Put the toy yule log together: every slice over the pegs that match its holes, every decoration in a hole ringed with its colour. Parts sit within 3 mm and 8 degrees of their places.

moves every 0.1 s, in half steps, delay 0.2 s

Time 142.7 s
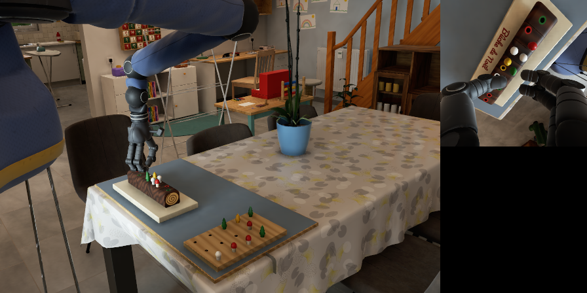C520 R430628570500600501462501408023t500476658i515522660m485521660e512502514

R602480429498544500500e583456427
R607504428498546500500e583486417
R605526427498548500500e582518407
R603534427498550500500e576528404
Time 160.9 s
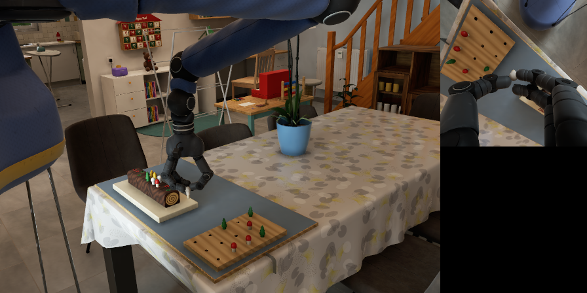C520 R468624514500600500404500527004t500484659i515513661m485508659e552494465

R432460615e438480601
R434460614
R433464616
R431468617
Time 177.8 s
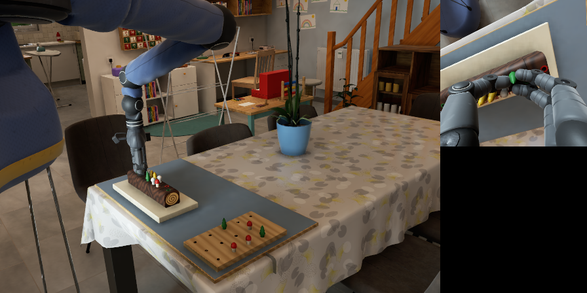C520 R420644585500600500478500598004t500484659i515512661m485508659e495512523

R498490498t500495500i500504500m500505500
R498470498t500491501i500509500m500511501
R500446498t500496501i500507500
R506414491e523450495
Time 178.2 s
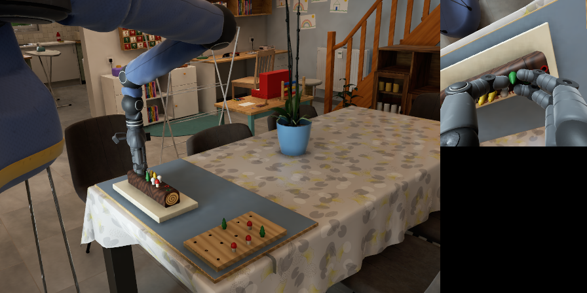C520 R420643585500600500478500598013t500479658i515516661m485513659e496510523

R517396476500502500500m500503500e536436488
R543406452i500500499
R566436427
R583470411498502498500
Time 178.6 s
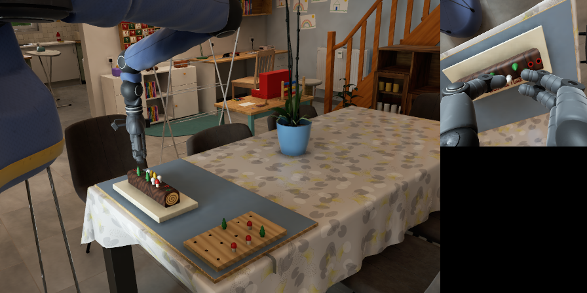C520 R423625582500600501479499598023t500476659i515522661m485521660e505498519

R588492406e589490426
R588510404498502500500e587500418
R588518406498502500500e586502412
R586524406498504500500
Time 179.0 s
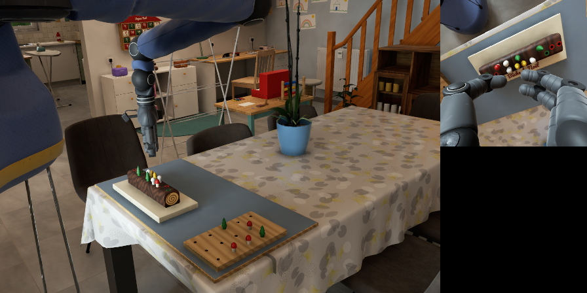C520 R441620564500600501480499598023t500476659i515522660m485522660e524496503

R584528406
R584528406498502498500
R585528408498502498500e567510400
R584530406498504500500e564504395
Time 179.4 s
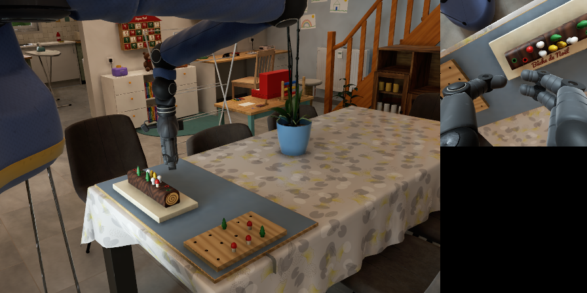C520 R459625545500600501482499598023t500476659i515522660m485522660e541498484

R585530408
R585530408
R584530406500502498500e549510383
R585528408500504498500e545502382
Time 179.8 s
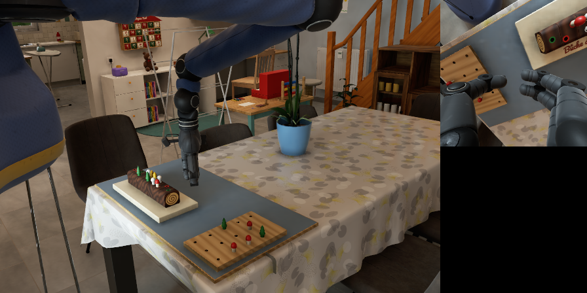C520 R478632526500600500484500599023t500476659i515522660m485522660e553500461

R585528408e538504380
R585528408500502500500e534502372
R584530406500502500500e526502374
R583530409500502500500e521496379
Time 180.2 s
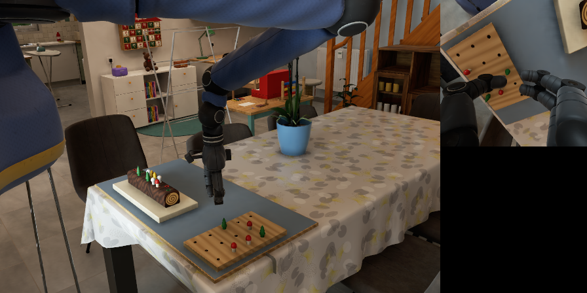C520 R496638507500600500486500599023t500476659i515522660m485522660e562500436

R575530419500502500500
R553530440
R533528462
R513516485
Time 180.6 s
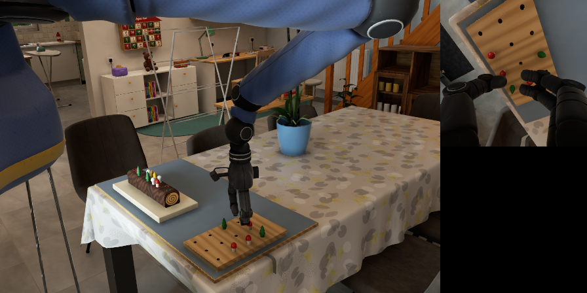C520 R513645490500600500487500599023t500476659i515522660m485522660e565500415

hold
hold
hold
hold
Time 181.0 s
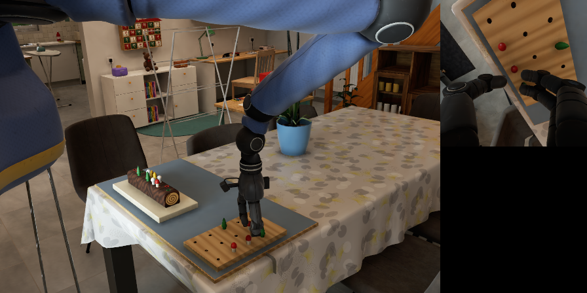C520 R516649487500600500487500599023t500476659i515522660m485522660e565501413

hold
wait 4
R498496500
hold
hold
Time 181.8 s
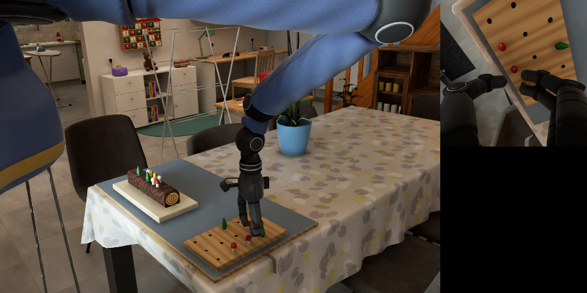C520 R516648487500600500487500599023t500476659i515522660m485522660e565501413

R496498501
hold
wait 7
R496514499
R494530499
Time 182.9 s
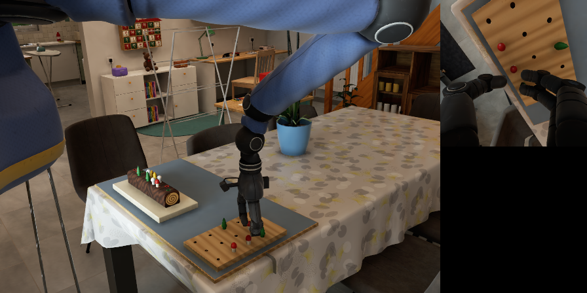C520 R516649487500600500487500599023t500476659i515522660m485522660e565501413

R494536499
R498528500
R500522498
R498516498
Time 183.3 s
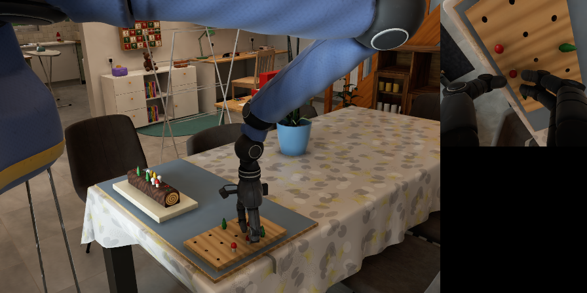C520 R515656487500600500487500599023t500476659i515522660m485522660e565504416

hold
R498500498
hold
hold
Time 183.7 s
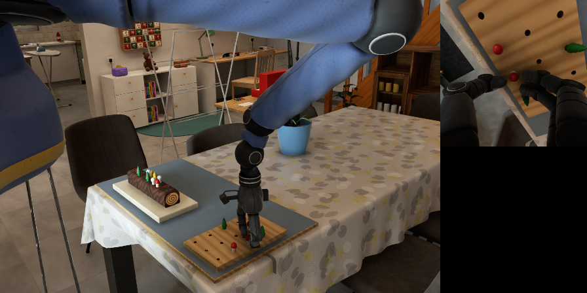C520 R515658487500600500487500599023t500476659i515522660m485522660e565506416

Rt500506499i500495500m500495500
hold
Rt500505500i500495500m500495500
Rt500503500i500495500m500495500
Rt500502500i500495500m500495500
Rt500503500i500499500m500495500
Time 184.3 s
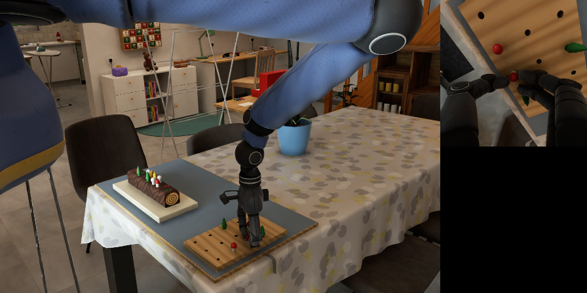C520 R516658487500600500487500599012t500482659i515517660m485517660e565506416

Rt500498500i500501500m500495500
Rm500495500
Rt500500499i500499500m500498500
Rt500503499i500498499m500500499
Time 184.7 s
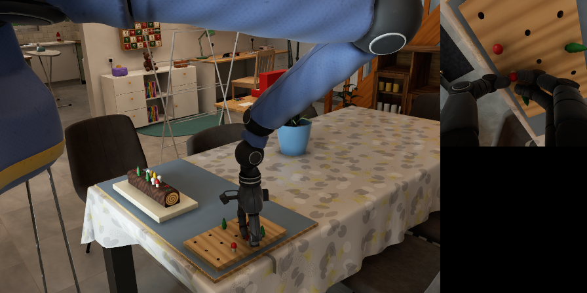C520 R516658487500600500487500599008t500482659i515516660m485511660e565506416

Rt500505499i500497499m500500499
Rt500504499
R498494498i500496499
R498486498m500499500e500490502
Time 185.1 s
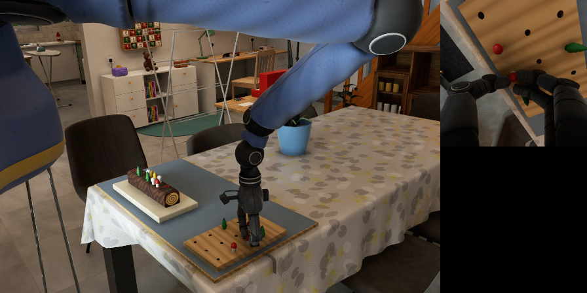C520 R516658487500600500487500599005t500484658i515515660m485509659e565506416

R498480500i500496498e502486500
R496476501t500503499i500496498e501490496
R496462501
R495438503500502500500
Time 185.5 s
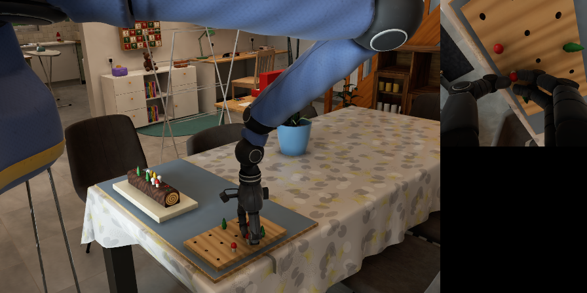C520 R516656487500600500487500599005t500485658i515515660m485508659e565503416

R478422521
R448422552500504500500e497478552
R423436582498506498500e493486600
R414456594498506498500e481498625
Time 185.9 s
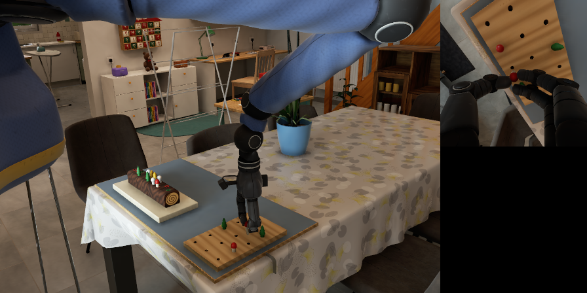C520 R513643490500600501488499599004t500485658i515515660m485508659e565499418

R407472600498506500500e474504630
R406478598500506500500e465508632
R406478598500506500500e460506629
R410478595500506500500e454508622
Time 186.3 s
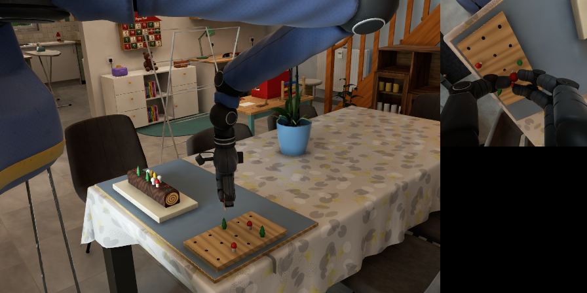C520 R495635509500600500493500600004t500485658i515515660m485508659e560499445

R408478597500506500500e448506621
R408480597500506500500e443506616
R409480599502506500500e438504611
R406484598502506500500e435506606
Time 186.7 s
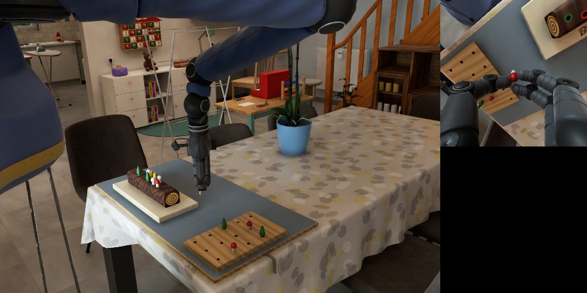C520 R476632529500600499498501600004t500485658i515515660m485508659e548500471

R410494595502506500500e429514601
R414510588500504500500e429522591
R433526569500504500500e439526570
R458536542
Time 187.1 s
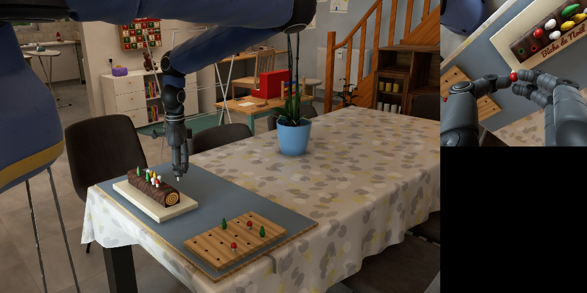C520 R458630550500600499502501600004t500485658i515515660m485508659e533502493

R483532514
hold
R500502500
R500498500
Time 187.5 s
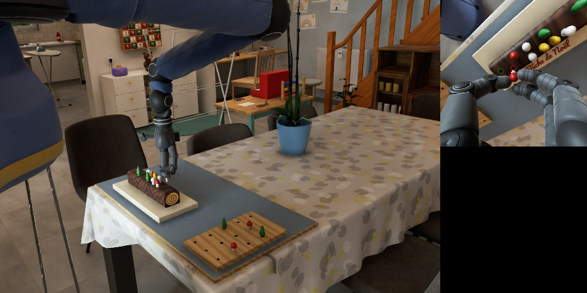C520 R450637558500600499503501600004t500485658i515515660m485508659e527506499

hold
hold
hold
hold
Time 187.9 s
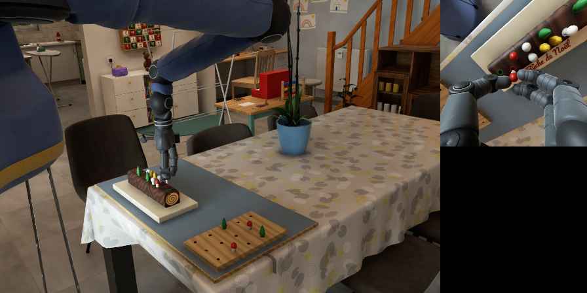C520 R450637558500600499503501600004t500485658i515515660m485508659e527506499

hold
hold
R497496497
hold
hold
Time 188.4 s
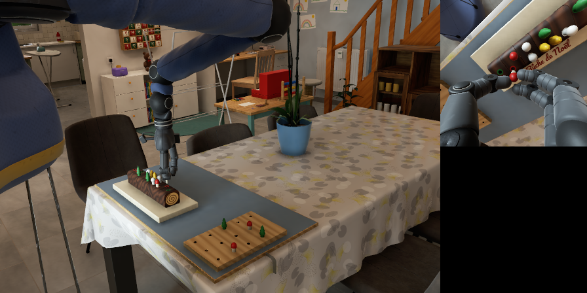C520 R450637558500600500503500600004t500485658i515515660m485508659e527506499

hold
hold
R498498498
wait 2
R494504499
R491510498
R493512497
R498510498
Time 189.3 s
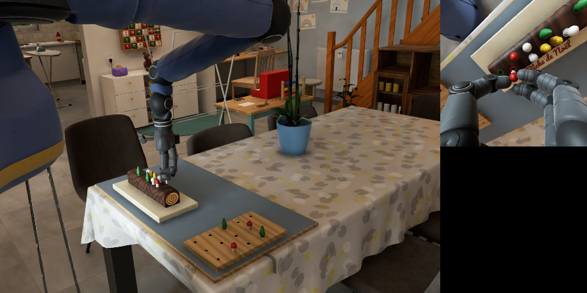C520 R450638557500600499503501600004t500485658i515515660m485508659e527507499

R500508498
R499506496
R497506497
R497508497
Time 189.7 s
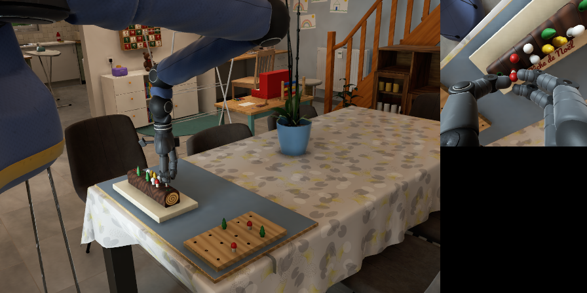C520 R450641557500600499503501600004t500485658i515515660m485508659e527509499

R498510498
R498510498
hold
hold
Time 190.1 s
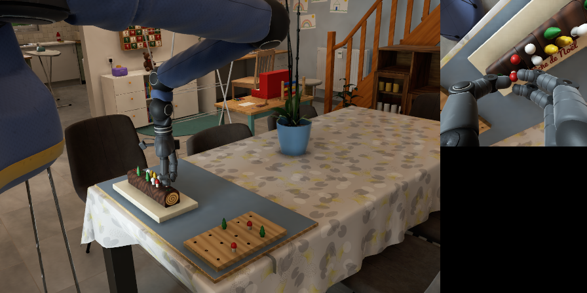C520 R450643557500600499503501600004t500485658i515515660m485508659e526510499

hold
R498498498t500501499i500498499
R498500498t500500499i500499500
Rt500498500i500501500m500502500
R498496498t500497500i500503500m500503500
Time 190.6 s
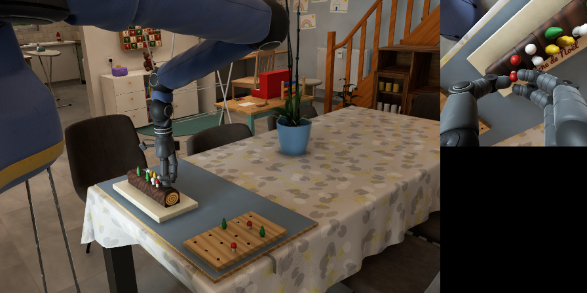C520 R450643557500600500503500600005t500485658i515515660m485508659e526511499

Rt500496500i500504500m500505500
R498490500t500492500i500508499m500511500
R498470500t500495500i500505500m500511501
R500446498e511468496
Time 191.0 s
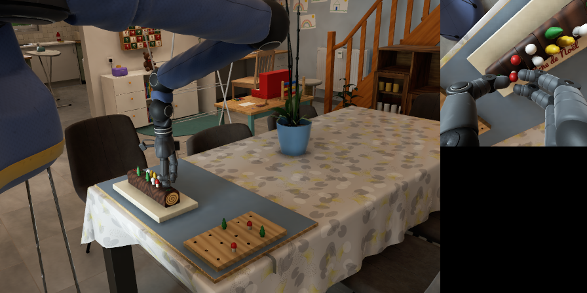C520 R450643557500600500503500600012t500481658i515518660m485512659e526510498

R510416488e525446484
R527400474e540436467
R557418451e560450436
R581452430e573466411
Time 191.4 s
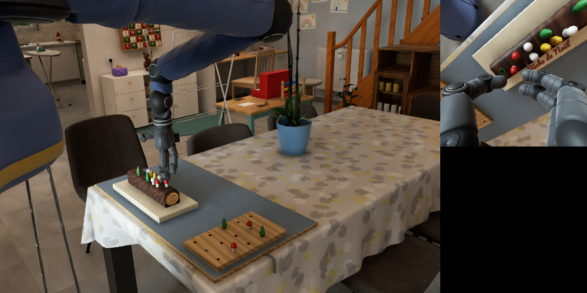C520 R452630555500600500503500600023t500476658i515523660m485522660e531500495

R597488416e574488396
R599508418e569500391
R597526418e563504391
R593534419e555506392
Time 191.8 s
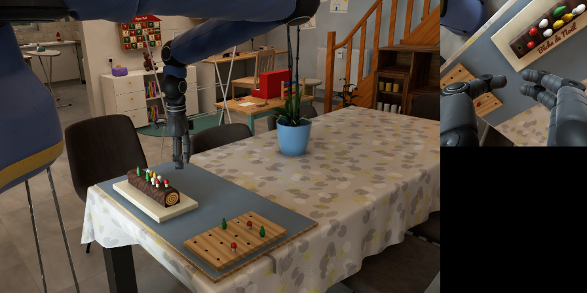C520 R469622541500600500503500600023t500476658i515523660m485522660e546496475

R593536419e550508389
R594536421e545510386
R595540419e541512383
R593540419e533512387
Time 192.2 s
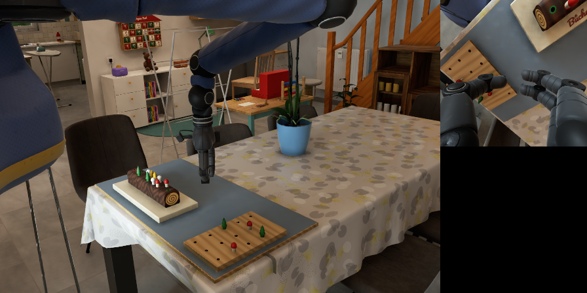C520 R489630525500600500503500600023t500476658i515523660m485522660e557497452

R593538419e528506390
R592538421
R590538424
R583538429
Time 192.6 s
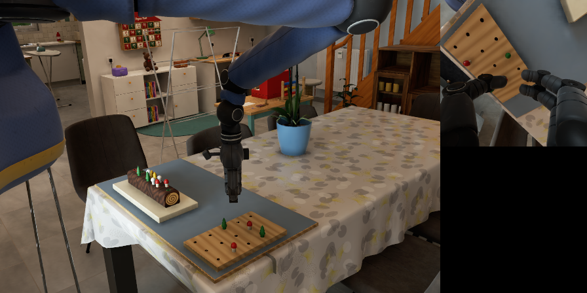C520 R510638508500600499503501600023t500476658i515523660m485522660e563499430

R561536448
R534532468e502506471
R514518487
hold
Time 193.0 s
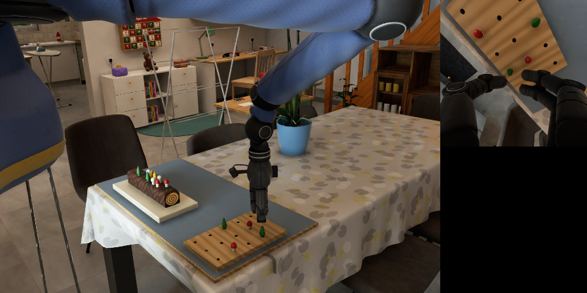C520 R525647496500600500503500600023t500476658i515523660m485522660e565500417

hold
hold
hold
hold
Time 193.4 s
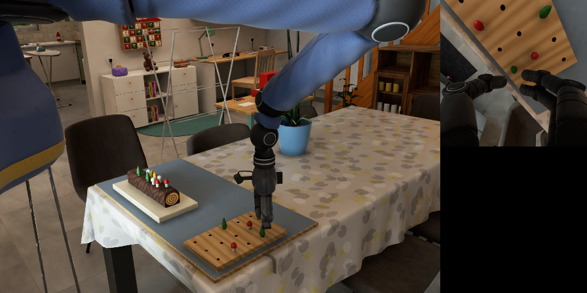C520 R526649495500600500503500600023t500476658i515523660m485522660e565500416

hold
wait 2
R496496501
hold
hold
